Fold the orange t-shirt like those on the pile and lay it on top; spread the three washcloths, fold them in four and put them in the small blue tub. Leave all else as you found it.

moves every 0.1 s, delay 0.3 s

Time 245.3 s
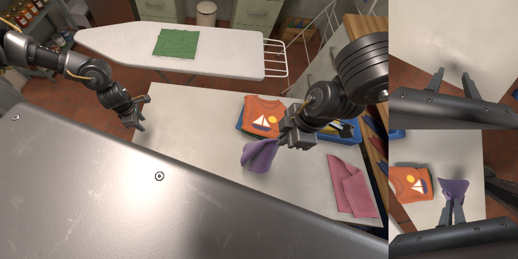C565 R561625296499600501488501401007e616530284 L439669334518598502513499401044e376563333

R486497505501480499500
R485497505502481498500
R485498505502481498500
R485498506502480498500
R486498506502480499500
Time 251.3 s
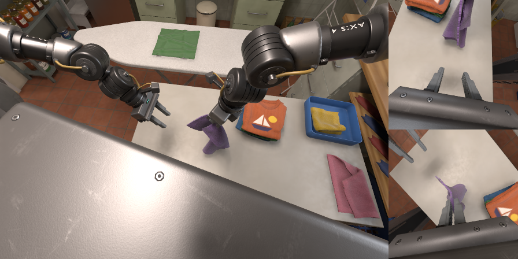C565 R512629318479596516561500579007e582537303 L469645326556582487478500402044e375559332

hold
L503500499
L518497496e515500513
L533494493500500500496e531499524
L539495493
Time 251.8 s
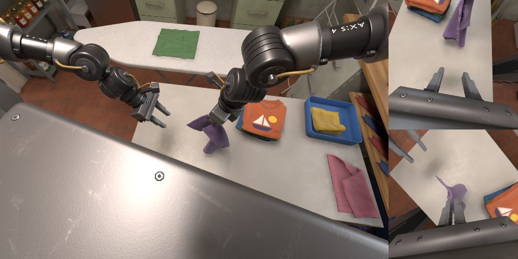C565 R512629318479596516561500579007e582537303 L469645326556582487478500402044e375559332

R501500500 L537498493500500500492
L533504493
L527510494500500499496
L521514495
L515514496
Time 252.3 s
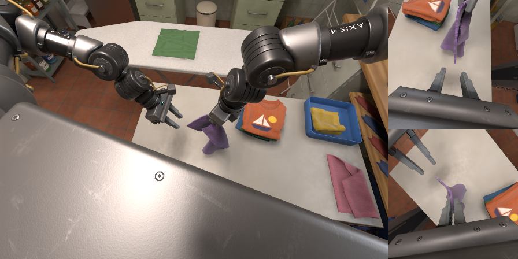C565 R512630318479596516561500579007e582537303 L485643322556582487478500403036e391562344

L509509497
hold
hold
L499499500500500500491
hold
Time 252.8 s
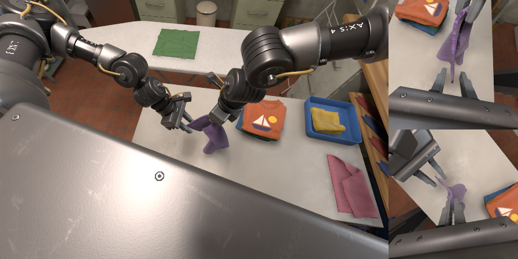C565 R512629318479596516561500579007e582537303 L494649320556582487478500403032e399567346

hold
hold
L501500500500500500491
L500500500
L500500500500500500486
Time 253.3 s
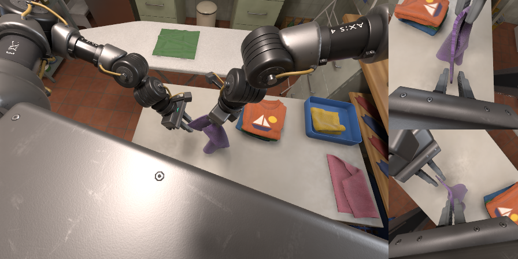C565 R512629318479596516561500579007e582537303 L494649320556582487478500403023e399567346

hold
hold
hold
hold
hold
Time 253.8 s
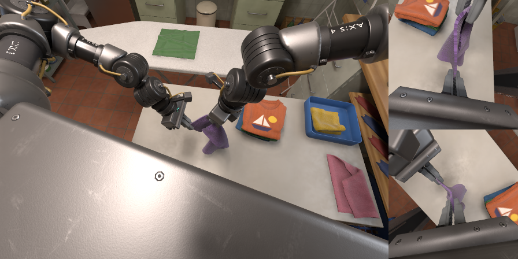C565 R512629318479596516561500579007e582537303 L494649321556582487478500403003e400567346

hold
hold
hold
hold
hold
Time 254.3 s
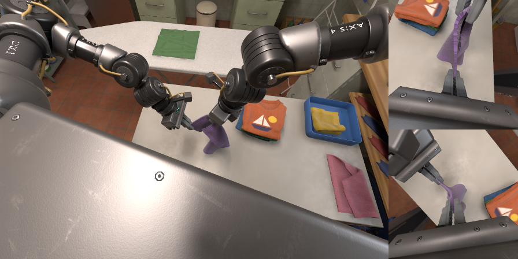C565 R512629318479596516561500579007e582537303 L494649321556582487478500403003e399567346

hold
hold
hold
hold
hold
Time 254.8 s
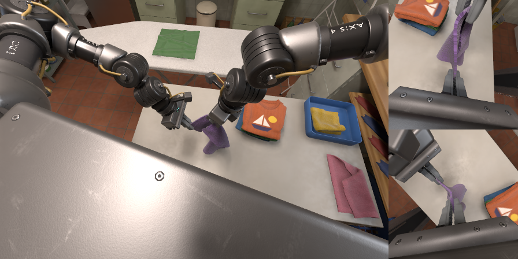C565 R512629318479596516561500579007e582537303 L494649321556582487478500403003e399567346

hold
hold
hold
L500498500
L497490501500500502500
L494481502501500503500e501478504
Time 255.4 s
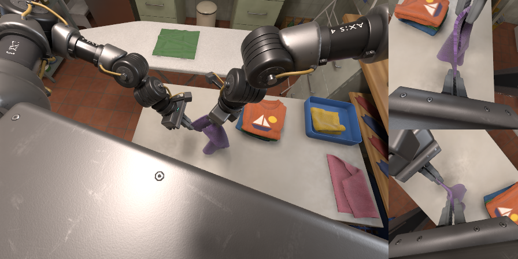C565 R512629318479596516561500579007e582537303 L494649321556582487478500403003e399567346

L493477503501500504500
R501500500500500500512 L494476502501500505500
L495477503501500505500
R500500500500500500530 L495479503501500504500
L495480503501500505500
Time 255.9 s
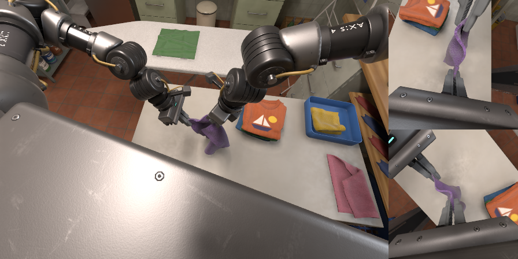C565 R512629318479596516561500579007e582537303 L491641322553584488478500402003e400560348

R501499499500500500511 L495481503501500506500
R508496498 L496482503501500506500
R516492496 L497483503501500506500
R523491495 L497482504501500506500
R526492494500500500503 L496482504501500507500
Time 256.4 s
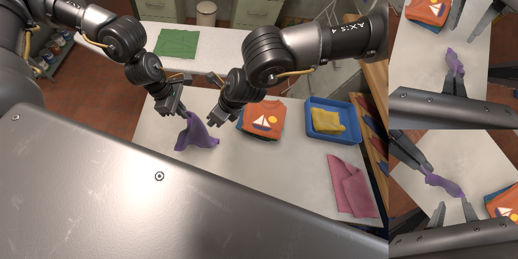C565 R513629318479597516561500579038e582537303 L489631323545589490478500402003e403548349

R525495494501498501500 L496483505501500507500
R521498495501495502500 L496484506502500507500
R519501496501494502500 L496484507502500508500e513473500
R518503496501494502500 L495484507502500508500e514473498
R516505496502494502500 L496485508501500507500e512476497
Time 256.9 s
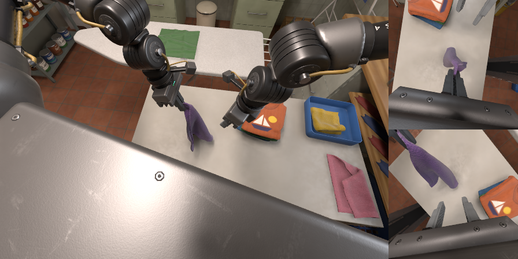C565 R524626316478596516559500581041e593534299 L486622326535593492478500402003e407536350

R515507497502494503503 L496485508501500507500e510480497
R514510497502494503500 L495485509501500507500
R513511497501494503500 L495486509502500507500
R508507498 L497491506
hold
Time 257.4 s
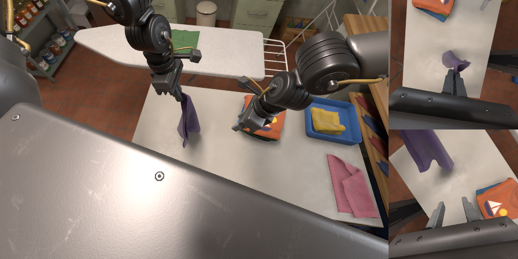C565 R533628314472595516550500587043e606537293 L484614330522597495478500402003e414524349

L499500500
R499500500
hold
hold
L501500499500500501500
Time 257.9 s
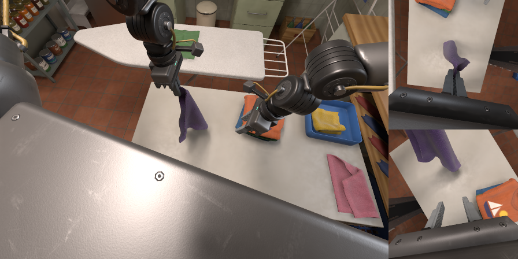C565 R535630313469594516546500589044e612541290 L483611332518598496478500402003e416519348

hold
L500500500
hold
hold
hold
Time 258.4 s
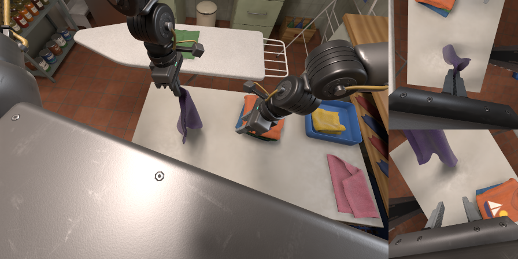C565 R535630313469594516546500589044e612541290 L483611332517599496478500402003e416519348

hold
hold
hold
hold
hold
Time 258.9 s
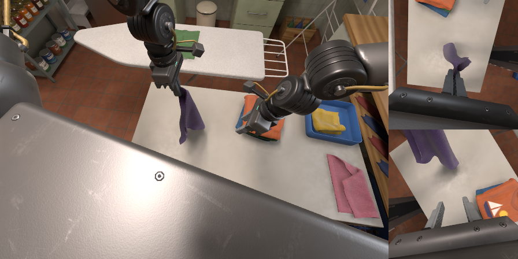C565 R535630313469594516546500589044e612541290 L483611332517598496478500402003e416519348

hold
hold
hold
hold
hold
